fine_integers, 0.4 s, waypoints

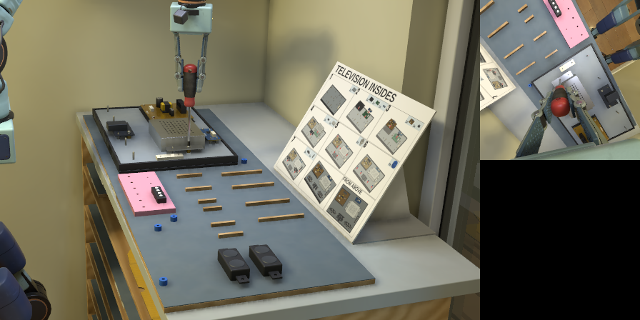R 507 -28 210, 0 0 -100, -95 30 0, 30. Base. Camera 59 -1646 644, 32 88 -35, 95 -32 4
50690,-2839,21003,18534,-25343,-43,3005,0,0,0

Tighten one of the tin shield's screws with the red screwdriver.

50672,-2861,20903,16830,-26532,-50,1631,-3,5,1
